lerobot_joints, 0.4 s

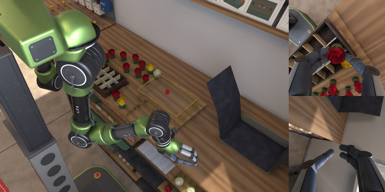R joints 58 -16 138 0 -110 0, 280 -536 247, 42 -66 -62, 33 -52 79, 13, tips 0 -15 146, 12 14 146, -12 14 147. L joints 28 -1 106 -12 -66 -163, 455 448 112, 0 1 -100, 71 71 0, 39, tips 0 28 145, 12 -29 147, -12 -27 146. Torso joints 780. Base. Camera -203 -835 1164, 46 53 -71, 74 -68 -3
{"right_j1.pos": 57.9, "right_j2.pos": -16.4, "right_j3.pos": 138.4, "right_j4.pos": 0.1, "right_j5.pos": -110.1, "right_j6.pos": -0.4, "right_grip.pos": 10, "right_thumb_x.pos": 0.0, "right_thumb_y.pos": -15.4, "right_thumb_z.pos": 145.7, "right_index_x.pos": 11.5, "right_index_y.pos": 14.5, "right_index_z.pos": 146.3, "right_middle_x.pos": -11.5, "right_middle_y.pos": 13.9, "right_middle_z.pos": 146.7, "left_j1.pos": 28.5, "left_j2.pos": -1.5, "left_j3.pos": 106.0, "left_j4.pos": -11.8, "left_j5.pos": -66.0, "left_j6.pos": -162.5, "left_grip.pos": 31, "left_thumb_x.pos": 0.0, "left_thumb_y.pos": 28.2, "left_thumb_z.pos": 144.6, "left_index_x.pos": 11.5, "left_index_y.pos": -28.8, "left_index_z.pos": 146.7, "left_middle_x.pos": -11.5, "left_middle_y.pos": -26.7, "left_middle_z.pos": 146.1, "t1.pos": 779.5, "forward.pos": 0.0, "left.pos": 0.0, "turn_left.pos": 0.0}

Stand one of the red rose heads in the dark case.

{"right_j1.pos": 57.9, "right_j2.pos": -16.4, "right_j3.pos": 138.4, "right_j4.pos": 0.2, "right_j5.pos": -110.1, "right_j6.pos": -0.4, "right_grip.pos": 10, "right_thumb_x.pos": 0.0, "right_thumb_y.pos": -15.1, "right_thumb_z.pos": 145.8, "right_index_x.pos": 11.5, "right_index_y.pos": 14.2, "right_index_z.pos": 146.3, "right_middle_x.pos": -11.5, "right_middle_y.pos": 13.8, "right_middle_z.pos": 146.8, "left_j1.pos": 28.4, "left_j2.pos": -2.1, "left_j3.pos": 101.1, "left_j4.pos": -12.4, "left_j5.pos": -60.5, "left_j6.pos": -161.1, "left_grip.pos": 19, "left_thumb_x.pos": 0.0, "left_thumb_y.pos": 20.6, "left_thumb_z.pos": 142.8, "left_index_x.pos": 11.5, "left_index_y.pos": -20.7, "left_index_z.pos": 145.2, "left_middle_x.pos": -11.5, "left_middle_y.pos": -22.3, "left_middle_z.pos": 145.4, "t1.pos": 779.6, "forward.pos": 0.0, "left.pos": -0.1, "turn_left.pos": 0.0}
